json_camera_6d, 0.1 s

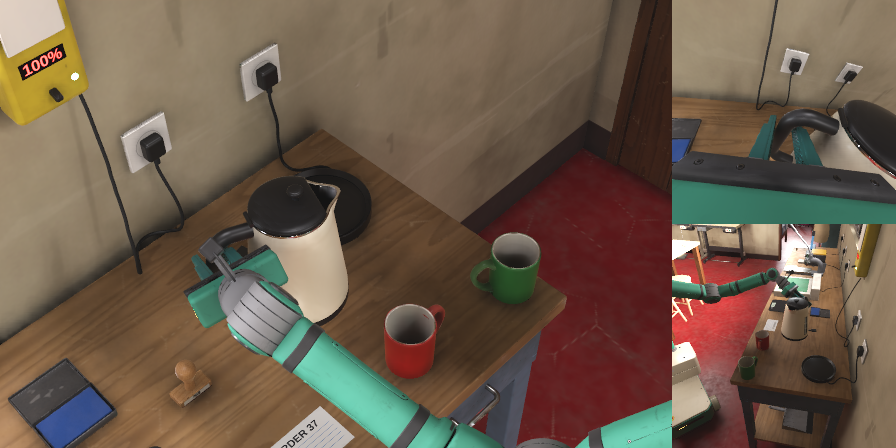R -183 50 1440, -35 -24 90, 85 -49 20, 29. Camera 1303, -4 -67 -74
{"arm": {"position": [-0.183, 0.050, 1.440], "rotation": [-0.391, -0.841, -0.375, 0.850, -0.486, 0.204], "gripper": 0.029}}

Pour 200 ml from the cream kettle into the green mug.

{"arm": {"position": [-0.150, 0.022, 1.452], "rotation": [-0.337, -0.859, -0.385, 0.907, -0.405, 0.111], "gripper": 0.001}}
